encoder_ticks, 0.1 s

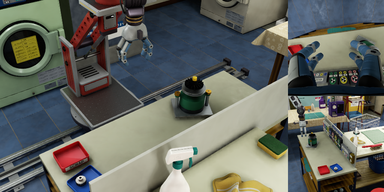R joints 20 37 116 0 27 -104, 641 -170 268, 0 0 -100, 11 99 0, 80, tips 18 -50 147, 18 46 147, -18 46 147, -18 -46 147. Torso joints 565. Base. Camera 1536 -772 911, -64 46 -61, 58 81 0
2278,2473,3368,2047,2351,870,80,18,-50,147,18,46,147,-18,46,147,-18,-46,147,565,0,0,2048

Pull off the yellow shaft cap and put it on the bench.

2207,2499,3328,2047,2366,963,72,18,-49,147,18,39,146,-18,39,146,-18,-39,146,565,0,0,2048
